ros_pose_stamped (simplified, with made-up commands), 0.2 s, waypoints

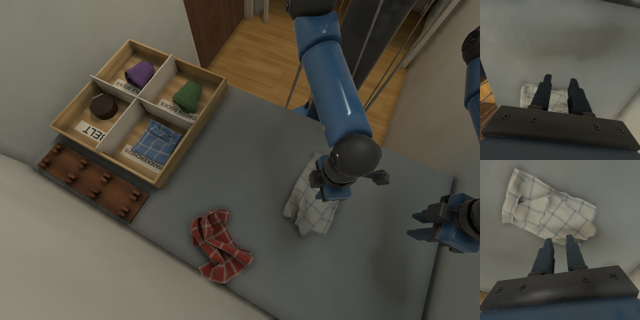R 435 85 124, 0 1 -100, 84 55 0, 24. L 423 301 166, 0 -9 -100, 100 0 0, 31. Base. Camera 664 9 731, -30 -22 -93, -50 86 -4
right_pose: {position: {x: 0.4346, y: 0.0853, z: 0.1238}, orientation: {x: -0.476, y: -0.880, z: -0.002, w: 0.003}}
right_gripper: {position: 0.0241}
left_pose: {position: {x: 0.4226, y: 0.3008, z: 0.1662}, orientation: {x: 0.705, y: 0.708, z: -0.031, w: 0.030}}
left_gripper: {position: 0.0313}
base: {forward: 0.0000, left: 0.0000, turn_left: 0.000}

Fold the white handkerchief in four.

right_pose: {position: {x: 0.4466, y: 0.0878, z: 0.1305}, orientation: {x: -0.539, y: -0.842, z: -0.002, w: 0.003}}
right_gripper: {position: 0.0250}
left_pose: {position: {x: 0.4282, y: 0.3024, z: 0.1709}, orientation: {x: 0.705, y: 0.708, z: -0.032, w: 0.030}}
